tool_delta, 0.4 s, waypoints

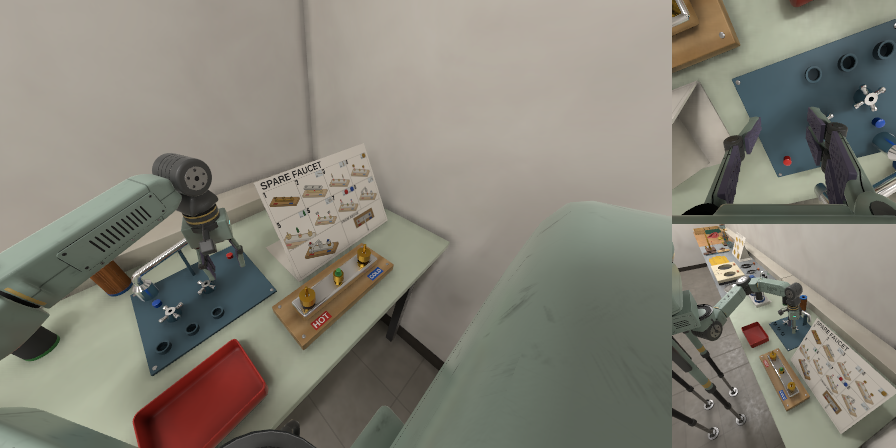R -275 431 370, 0 100 0, -91 0 -41, 58. Base. Camera 534, 0 63 78, 100 0 0

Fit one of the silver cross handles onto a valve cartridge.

R467575527499500496500 B500500500
